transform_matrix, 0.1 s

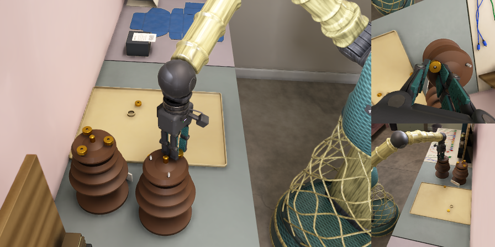R 870 -139 1064, 0 0 -100, 91 42 0, 26. Base. Camera 1189 420 1765, -39 -62 -69, -87 49 5
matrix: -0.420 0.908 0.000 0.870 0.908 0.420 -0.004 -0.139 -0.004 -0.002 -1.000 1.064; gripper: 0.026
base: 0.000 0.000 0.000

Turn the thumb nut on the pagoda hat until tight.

matrix: -0.110 0.994 -0.001 0.865 0.994 0.110 -0.004 -0.139 -0.003 -0.002 -1.000 1.065; gripper: 0.019
